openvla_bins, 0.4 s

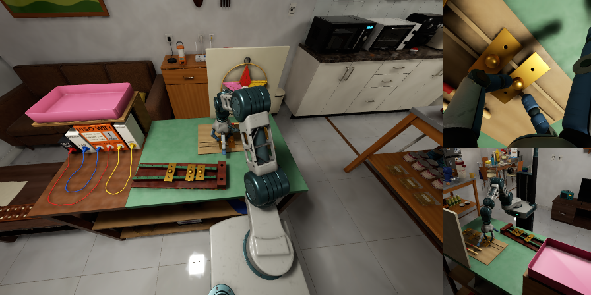R 2 -57 922, 0 60 80, -100 8 -6, 29, tips 0 -24 158, 124 0 138, 0 24 157, -124 0 138. Base. Camera 726, 0 -64 -77

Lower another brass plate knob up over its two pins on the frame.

128 137 139 128 128 128 46 128 128 128 128 128 128 128 128 128 128 128 128 128 128 128
